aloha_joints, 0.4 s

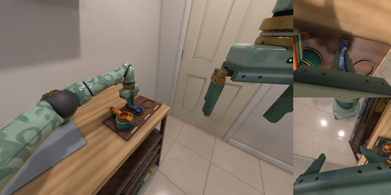R joints 145 39 -90 112 -95 127 -148, 384 -150 278, 0 0 -100, 0 100 0, 110. L joints 99 20 -77 56 -140 120 57, 658 178 47, 0 -1 -100, 89 -45 0, 14. Torso joints 221. Base. Camera 207 14 413, 82 13 -55, 15 -99 0
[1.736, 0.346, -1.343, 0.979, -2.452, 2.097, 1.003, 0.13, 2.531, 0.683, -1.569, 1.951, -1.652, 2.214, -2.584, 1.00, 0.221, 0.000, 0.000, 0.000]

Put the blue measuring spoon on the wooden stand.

[1.740, 0.344, -1.344, 0.975, -2.451, 2.100, 1.001, 0.27, 2.531, 0.683, -1.569, 1.951, -1.652, 2.214, -2.584, 1.00, 0.221, 0.000, 0.000, 0.000]
